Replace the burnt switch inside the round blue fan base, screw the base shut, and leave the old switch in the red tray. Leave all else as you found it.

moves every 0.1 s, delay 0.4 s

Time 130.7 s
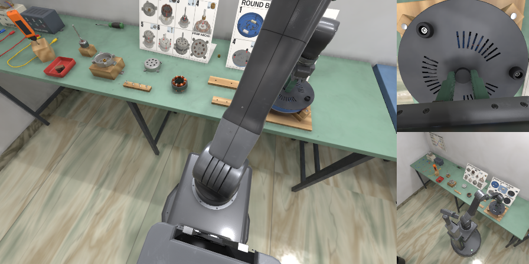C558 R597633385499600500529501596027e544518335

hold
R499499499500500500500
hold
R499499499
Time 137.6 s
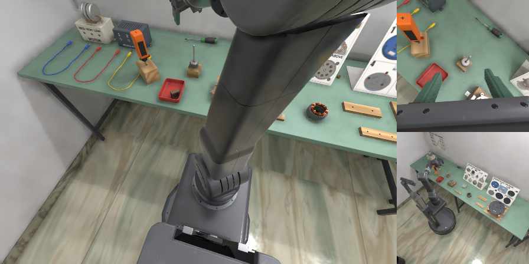C558 R494572409490582556585478547075e517504287

R490502503498500500500
R478505507496500500500
R466508510494499500500
R460510512492499501500
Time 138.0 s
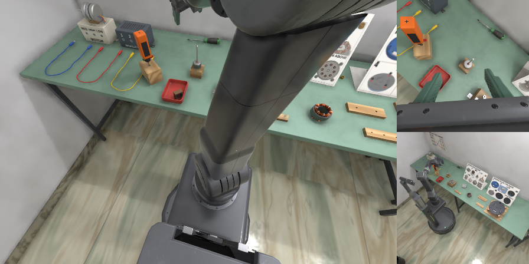C558 R494572409490582556585478547075e516504287

R456511513491499501500
R456511514491499501500
R455510513492499501500
R456510513492499501500
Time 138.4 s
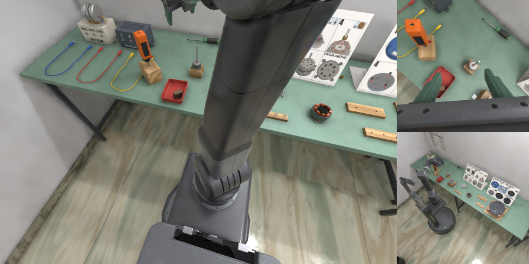C558 R485574412490585552585481549075e513504294

R457510512492499501500
R461509512492499501500
R469507509494499501500
R479504506496500501500
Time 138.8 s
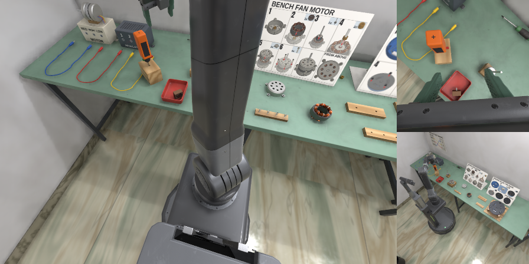C558 R466579418488591540585488552075e504506310

R490501501498500501500
hold
R501499499
hold
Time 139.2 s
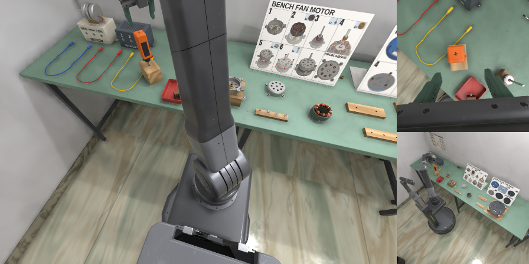C558 R449583423487595529584495554075e494511323

hold
hold
R502499499
R503499499
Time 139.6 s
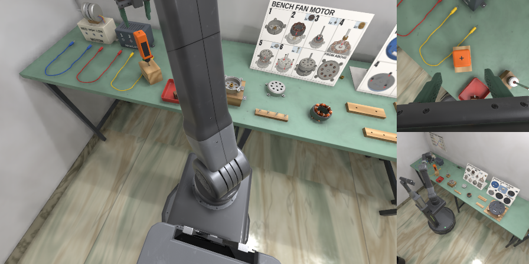C558 R446583424486595528584497554075e492512325

hold
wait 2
R497508503494500497500
R494517508487499494500
R491523513484499492500
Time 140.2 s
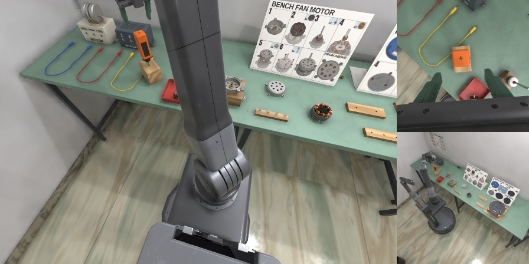C558 R447583424486595528584497554075e492512325

R492522512485499492500
R495522508488499493500
R498521504492500496500
R500519501
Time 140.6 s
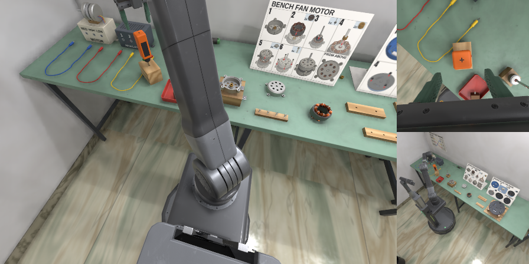C558 R445588427492598515584499555075e488515331

R501518499
R501520498
R500522499
R500522499
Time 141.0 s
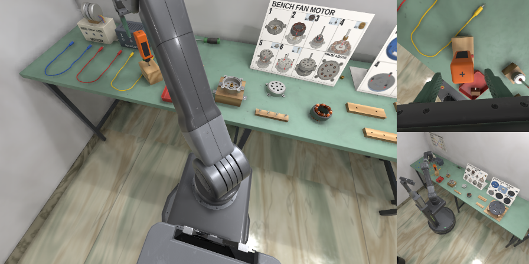C558 R443598430500600500583500555075e479526345

R501519499
R501511498
hold
hold
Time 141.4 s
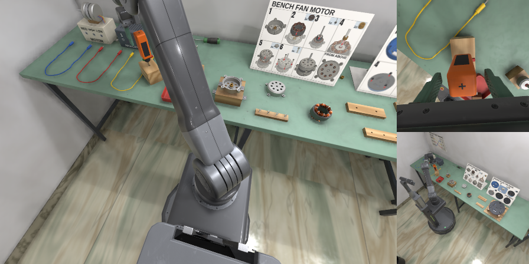C558 R443607430500600500583501555075e478527347

R501499499
R501499499500500500460
R501499499500500500460
R501499499500500500460
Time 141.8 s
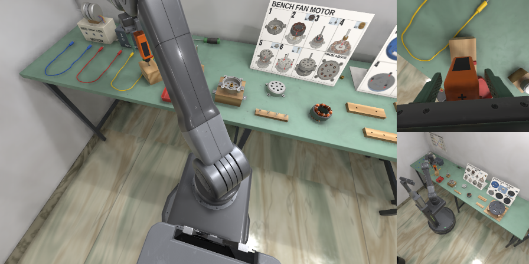C558 R443612430500600500583501555075e478528348

hold
R501499499500500500460
R500499499500500500460
R500497498500500500490
R500487498500500500490
R501474499500500500490
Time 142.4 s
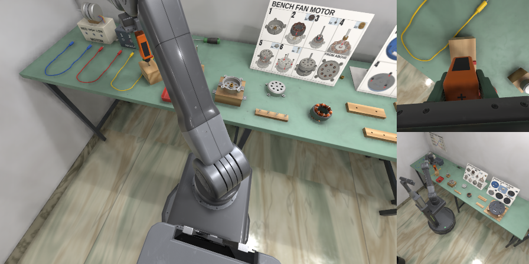C558 R443612430500600500583500555042e478528348

R501464499
R501460498501500501500
R503457495503500502500
R505456491505500503500
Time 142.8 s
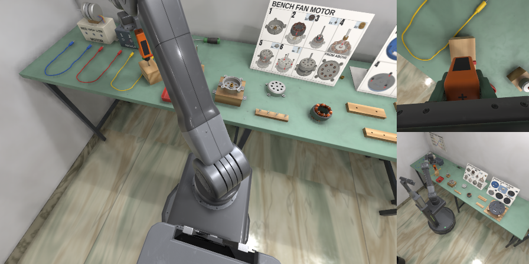C558 R443609430500600499583500555042e478528347

R508452487509500505500
R511451483511500506500
R519454480511500505500
R528461481510500503500
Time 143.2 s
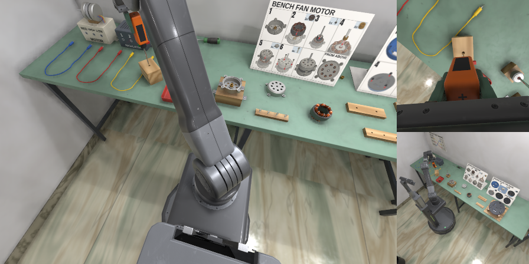C558 R443592429498600502583500555042e480524344

R540475483508500499500
R549488484505500497500
R553496486504501495500
R554498486504501495500
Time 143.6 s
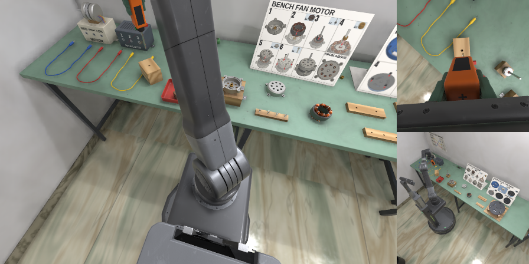C558 R449573422491598518583497555042e490514329

R554499486503501494500
R554499486503501494500
R554499486503501495500
R555498486503501495500
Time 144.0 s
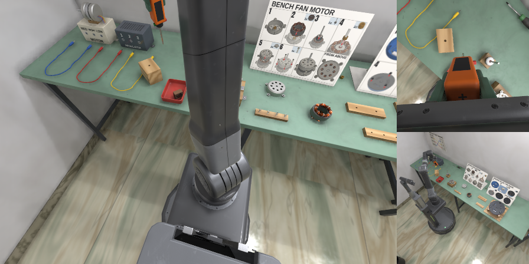C558 R470568416496597526583489554042e501507315

R555498487503501494500
R554499487504501494500
R554499487504501494500
R554499486503501494500
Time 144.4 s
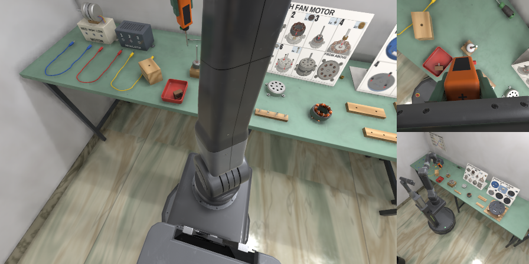C558 R493568409504595530583480552042e510505303

R554498487503501494500
R553498487503501495500
R553499487503501495500
R554499487504501494500
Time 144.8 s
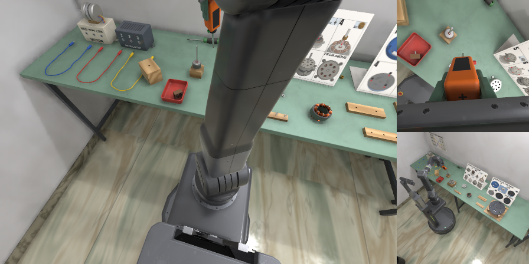C558 R516568404512593535581471550042e514504293

R554498487504501494500
R554498487503501494500
R554498487503501494500
R553499487503501494500
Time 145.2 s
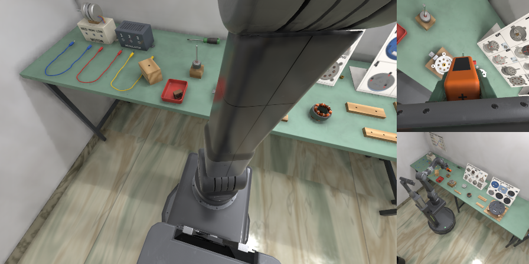C558 R539569398519590539579463548042e515504285

R552498488503501495500
R550498489503501495500
R540498491503501495500
R528498493502501496500
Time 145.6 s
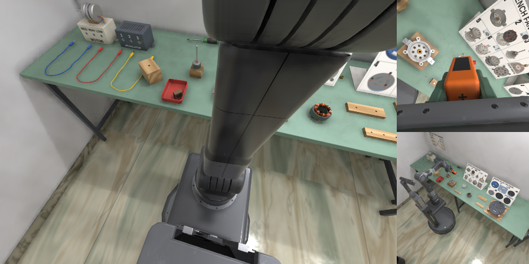C558 R562568391527586543576454545042e513504282

R514498497
R505499500
hold
hold
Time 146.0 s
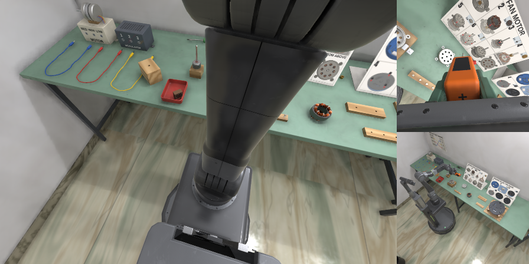C558 R581568386533583546574447542042e511504284

hold
R499498500501500500500
B500499500
B500494500
R500499499 B500486500
B500477500
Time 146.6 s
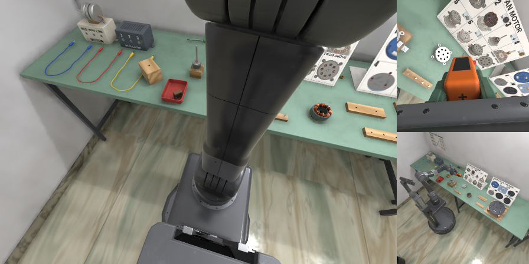C558 R584568386534582546573447542042e512504285

B500469500
B500463500
B500457500
B500450500
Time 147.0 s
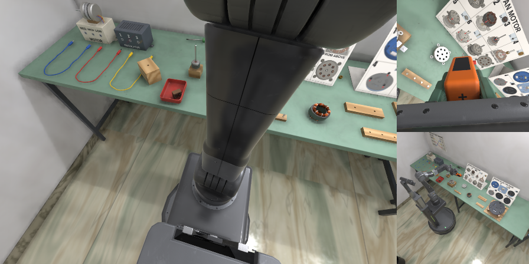C558 R584568386534582546573446542042e512504284

B499445500
B499440500
B500436500
B500433500
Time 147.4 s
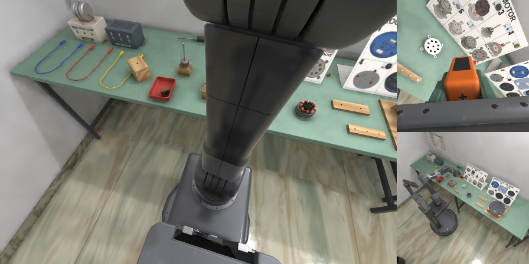C558 R584568386534582546573446542042e512504284

B500431499
B499429499
B500428500
R500499499 B500428500
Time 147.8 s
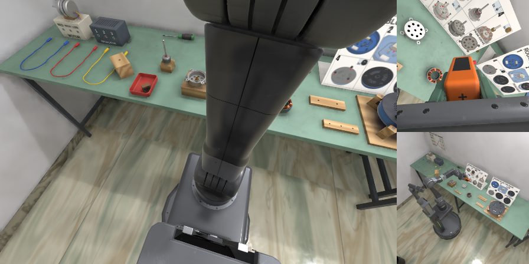C558 R584568386534582546573446542042e512504285

B500430500
B499432500
B499434500
B500437500
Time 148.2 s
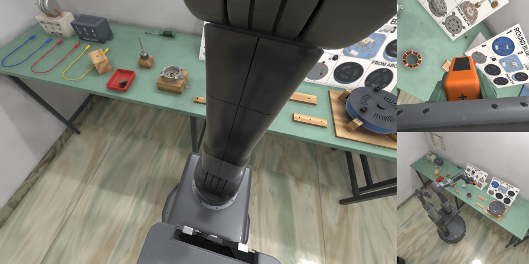C558 R583568386534582546573446542042e512504285

B500442500
B500447500
B500453500
B500459500
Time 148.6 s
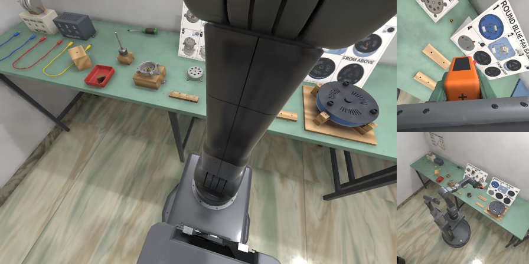C558 R583568386534582546573446542042e511504285

B500466500
B500473500
B500481500
B500488500
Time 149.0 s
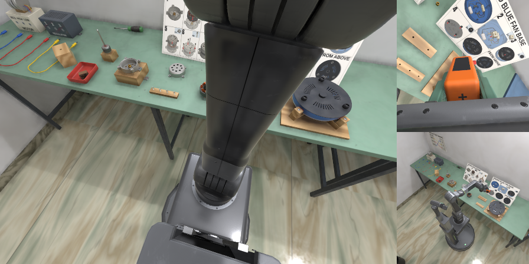C558 R583568386533582546573447542042e511504285

hold
hold
hold
hold
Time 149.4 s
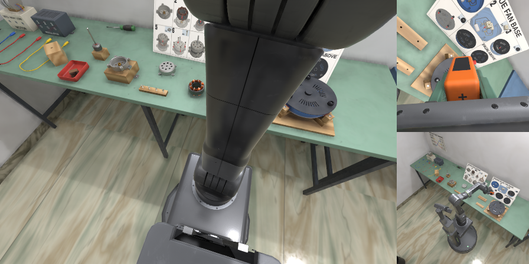C558 R583568386533582546573447542042e511504285

hold
R511500493497500502500
R523502487493500505500
R535504482490500508500
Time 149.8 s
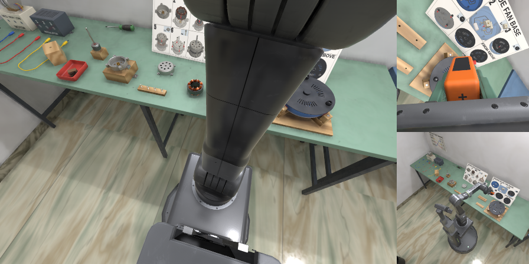C558 R583568386534582546573446542042e512504285

R543506478487500509500
R547508477486500509500
R547509477486500510500
R547510477486500510500
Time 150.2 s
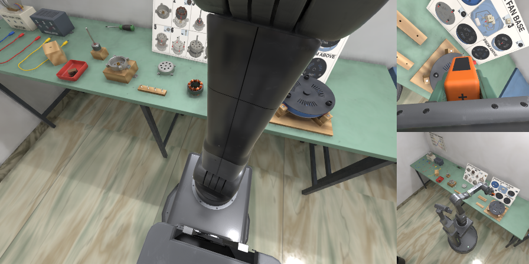C558 R588569383530585542575451544042e513504288

R547512478486500509500
R546514478486500509500
R543516480487500508500
R529519486492500506500
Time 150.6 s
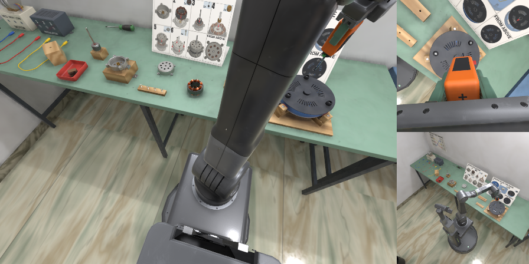C558 R607572373516596524581473552042e525505303

R513519493496500503500
R502511497
hold
hold
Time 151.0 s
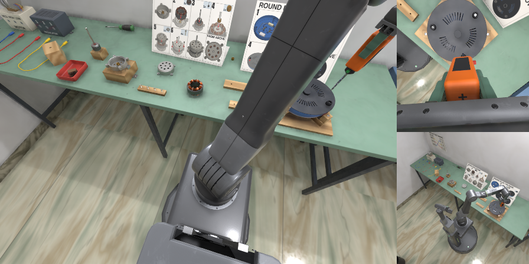C558 R627579364502600505583496556042e545511316

hold
hold
hold
R497498499
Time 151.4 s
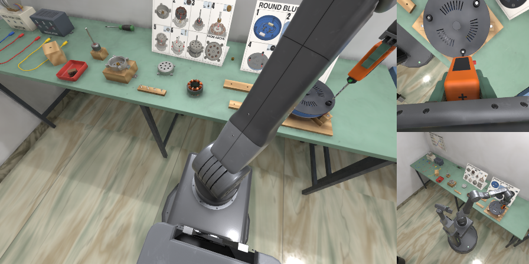C558 R631585362499600501583500556042e550514319

hold
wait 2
R499502499
R499506499
R499507499
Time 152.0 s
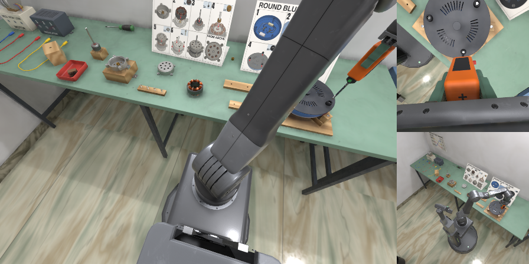C558 R630585362499600501583500556042e550514319

R498506499
R498505499
R498504499
R499503499
R499502499
